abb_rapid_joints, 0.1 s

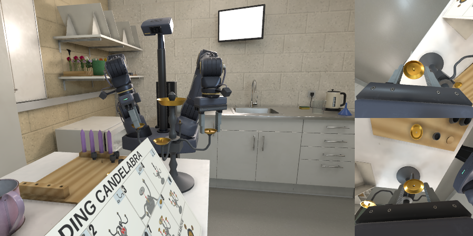R joints -33 45 -13 60 8 81 97, 529 30 1146, -8 29 -95, -96 -26 0, 53. L joints -3 31 -11 66 -15 82 26, 544 317 1132, 0 0 -100, 51 -86 0, 54. Torso joints 573. Base. Camera 1299 324 1330, -97 -16 -20, -17 99 -1
T_ROB_R: MoveAbsJ [-32.6,44.9,-12.9,59.9,7.8,81.4,96.9], vmax, fine, tool0;
T_ROB_R: g_MoveTo 52.7;
T_ROB_L: MoveAbsJ [-2.9,30.7,-10.6,65.7,-14.7,81.9,26.1], vmax, fine, tool0;
T_ROB_L: g_MoveTo 54.0;
Set_torso [572.8];
Set_base [0.0,0.0,0.0];

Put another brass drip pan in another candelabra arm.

T_ROB_R: MoveAbsJ [-32.4,44.9,-12.9,60.8,7.8,80.4,96.7], vmax, fine, tool0;
T_ROB_R: g_MoveTo 42.8;
T_ROB_L: MoveAbsJ [-2.8,30.7,-10.6,66.0,-14.7,81.6,26.0], vmax, fine, tool0;
T_ROB_L: g_MoveTo 44.1;
Set_base [0.1,0.0,0.0];
